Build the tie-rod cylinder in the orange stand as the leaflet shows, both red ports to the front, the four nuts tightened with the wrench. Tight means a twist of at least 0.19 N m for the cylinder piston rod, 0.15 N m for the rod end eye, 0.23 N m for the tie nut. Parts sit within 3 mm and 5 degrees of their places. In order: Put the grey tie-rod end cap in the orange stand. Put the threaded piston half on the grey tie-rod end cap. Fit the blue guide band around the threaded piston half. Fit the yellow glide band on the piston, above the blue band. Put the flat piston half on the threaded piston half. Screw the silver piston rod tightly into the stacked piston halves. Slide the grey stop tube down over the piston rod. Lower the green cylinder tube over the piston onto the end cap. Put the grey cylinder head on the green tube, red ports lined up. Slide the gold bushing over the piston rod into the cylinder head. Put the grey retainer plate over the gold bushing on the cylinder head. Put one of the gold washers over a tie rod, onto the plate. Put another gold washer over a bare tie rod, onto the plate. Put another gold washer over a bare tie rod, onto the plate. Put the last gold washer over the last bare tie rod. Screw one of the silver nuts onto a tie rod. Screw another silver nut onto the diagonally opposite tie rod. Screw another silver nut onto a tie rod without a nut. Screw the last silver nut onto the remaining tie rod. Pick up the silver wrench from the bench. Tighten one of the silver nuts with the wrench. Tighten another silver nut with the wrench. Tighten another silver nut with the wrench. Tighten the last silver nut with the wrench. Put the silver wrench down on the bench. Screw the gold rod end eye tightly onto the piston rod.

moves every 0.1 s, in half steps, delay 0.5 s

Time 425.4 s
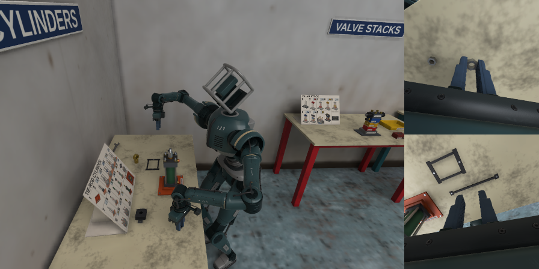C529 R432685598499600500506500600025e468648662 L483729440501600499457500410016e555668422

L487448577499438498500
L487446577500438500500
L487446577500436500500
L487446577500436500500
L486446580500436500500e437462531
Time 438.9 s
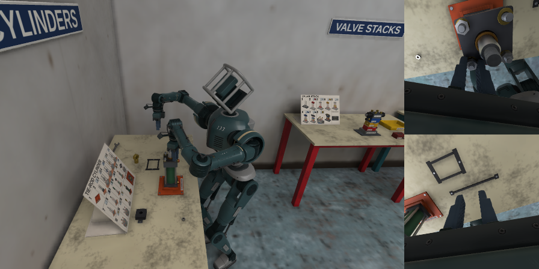C529 R432685598499600500506500600025e468649662 L470690517500600499552501585016e503651451

hold
L498500501501498502507
hold
hold
hold
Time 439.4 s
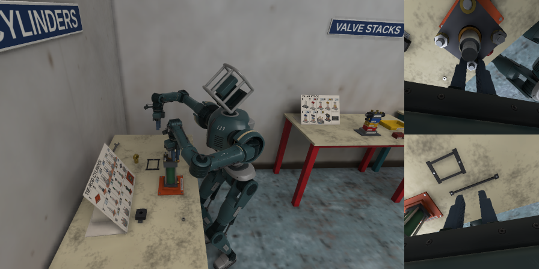C529 R432685598499600500506500600025e468648662 L470690517500600500582500557016e503651452

L500500500500474500500
L500500500500428500500
L499500498500396500500
L499500498500386500500
L500500500500386500500e502484499
L500500500500386500500
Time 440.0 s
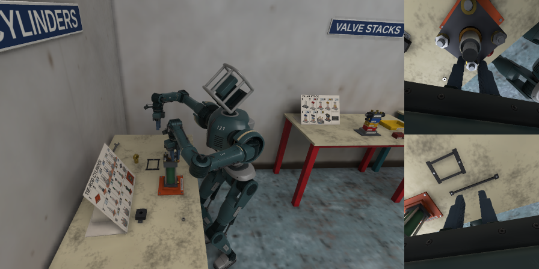C529 R432685598499600500506500600025e468648662 L470690517499600500580501560023e504651451

L501500497500386500500
L501500497500386500500
L502500499500384500500
L500500500500384500500
L500500500499386498500e502484499
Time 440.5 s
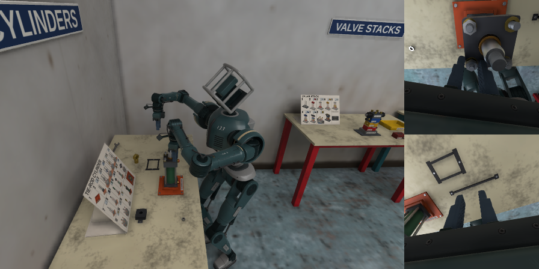C529 R432685598499600500506500600025e468648662 L469690517499600500495500600023e504648451

L502500499499386498500
L502500499498386501500
L501500502500386500500
L501500502500386500500
L502500499500384500500e503484501
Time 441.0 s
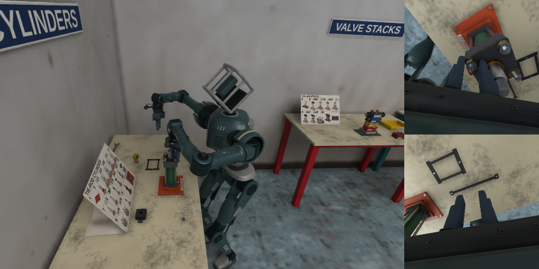C529 R432685598499600500506500600025e468648662 L470690516499600500409499541023e505646451

L503500501500384500500
L501498502500386500500
L500500500500386500500e503484501
L498500501500386500500
L501500502500386500500
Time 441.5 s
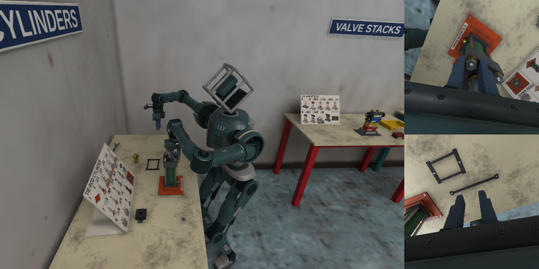C529 R432685598499600500506500600025e468648662 L470690516500600499421499438023e505643450

L501500502500386500500
L498500501500386500500e503478503
L498500501500386500500
L500498500500410500500
L500500500500458500500
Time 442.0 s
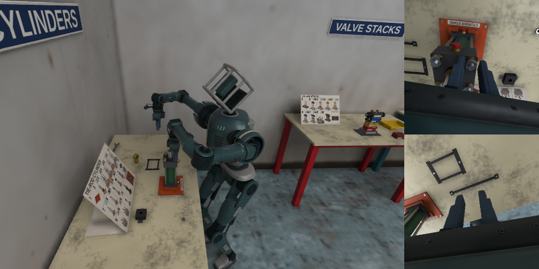C529 R432685598499600500506500600025e468648662 L470690517500600500508500400023e506640451

L500500500500490500500
hold
hold
L500500500500500500497
L500500500500500500496
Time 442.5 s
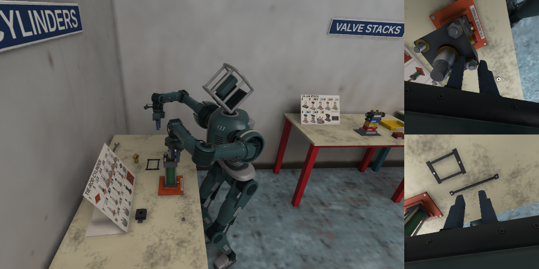C529 R432685598499600500506500600025e468648662 L470690517500600500589500454023e506635451

hold
L500500500500500500497
hold
L500500500500500500497
hold
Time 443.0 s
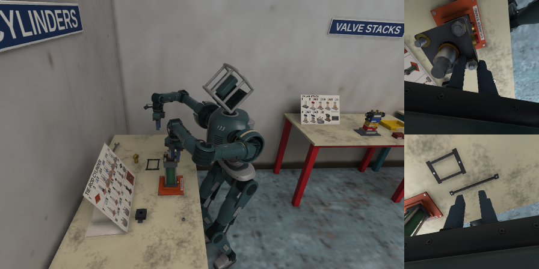C529 R432685598499600500506500600025e468648662 L470690517500600500591500458019e506635451

hold
L500500500500526500496
L500500500500572500508
L500500500500604500500
L499500498500614500500e497514499
L499500498500614500500
L499500498500614500500
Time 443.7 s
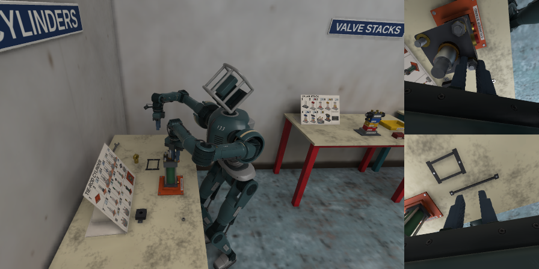C529 R432685598499600500506500600025e468648662 L470690517500600500587500451016e506636451

L499500498502614499500e499512498
L499500498502614499500
L499500498500614500500
L499500498500614500500
L499500498500616500500e499510498
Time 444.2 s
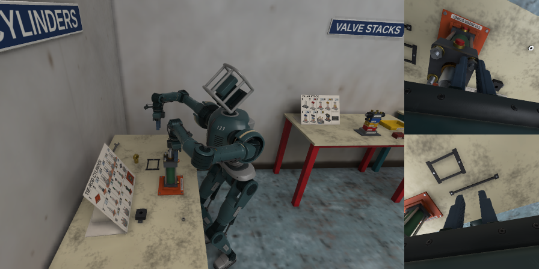C529 R432685598499600500506500600025e468648662 L470690517500600499502499400016e505641451

L499500498500614500500
L499500498500614500500
L497500499500614500500
L498500501500614500500e498508501
L498500501500614500500
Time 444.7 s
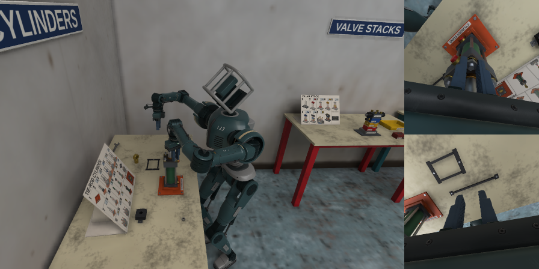C529 R432685598499600500506500600025e468649662 L470690516500600500418500443016e505644451

L498500501500616500500
L498500501502614499500
L498500501502614499500e501504497
L500500500500614500500
L500500500500614500500
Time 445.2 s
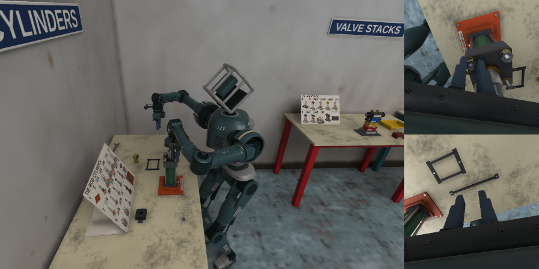C529 R432685598499600500506500600025e468648662 L470690516499600499417500555016e504647451

L500500500500614500500
L500500500502614499500
L500500500502614499500e500504500
L500500500500588500500
L500500500500542500500
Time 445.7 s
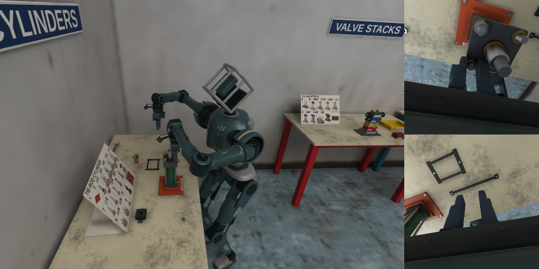C529 R432685598499600500506500600025e468648662 L470690517500600500500500600016e504649451

L500500500500512500500
hold
hold
L500500500500500500510
L500500500500500500507
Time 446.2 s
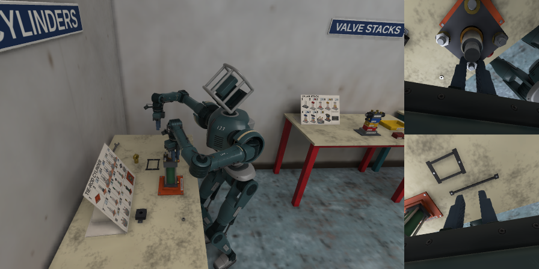C529 R432685598499600500506500600025e468648662 L470690517500600500581500559016e503651451

hold
hold
L500500500500472500500
L499500498500426500500
L499500498500396500500
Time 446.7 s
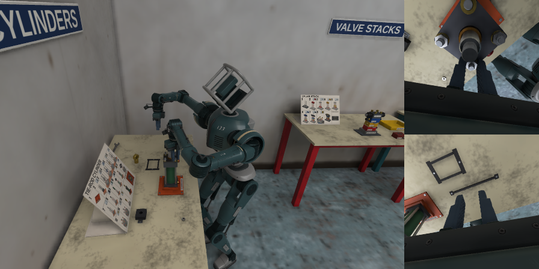C529 R432685598499600500506500600025e468648662 L470690517500600500581500558026e503651451

L499500498500388500500
L500500500500386500500e502484499
L500500500498386501500
L502500499498386501500
L500500500500384500500
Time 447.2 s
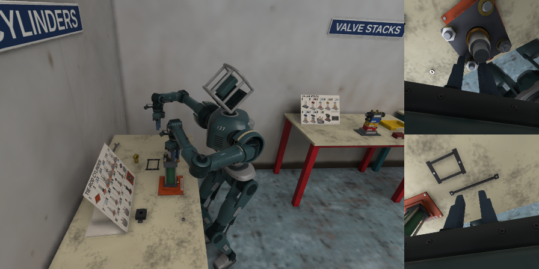C529 R432685598499600500506500600025e468648662 L470690517500600500546500589023e504651451

L499500498500384500500
L499500498500386500500
L502500499500386500500e502488499
L502500499500386500500
L502500499500386500500
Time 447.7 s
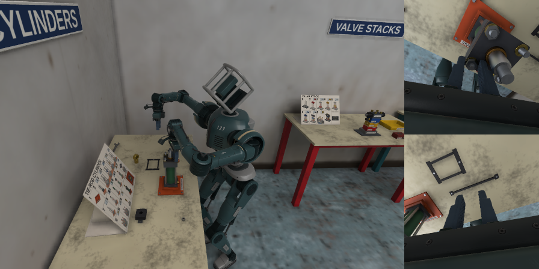C529 R432685598499600500506500600025e468648662 L470690517499600500443500582023e504648451

L501500502500386500500e504484498
L501500502500386500500
L500500500499384498500
L500498500499384498500
L501500502500386500500
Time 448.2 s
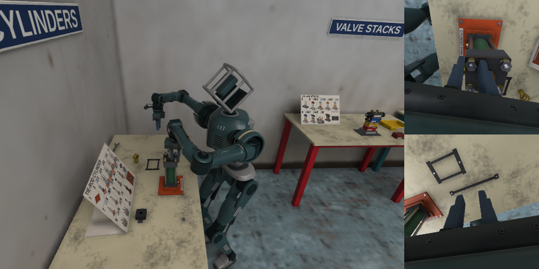C529 R432685598499600500506500600025e468648662 L470690516499600500401499487023e505646450

L501500502498386501500e503482501
L501500502500386500500
L501500502500386500500
L500500500500386500500
L498500501500384500500e504478500
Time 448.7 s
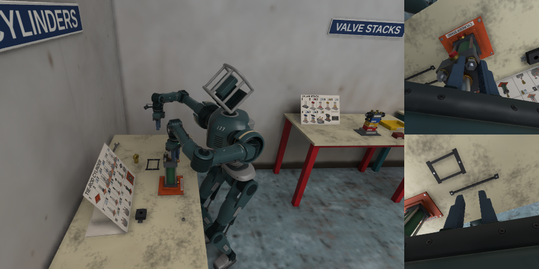C529 R432685598499600500506500600025e468649662 L470690516500600500456500410023e505643451

L498500501500384500500
L500500500500412500500
L500500500500458500500
hold
hold
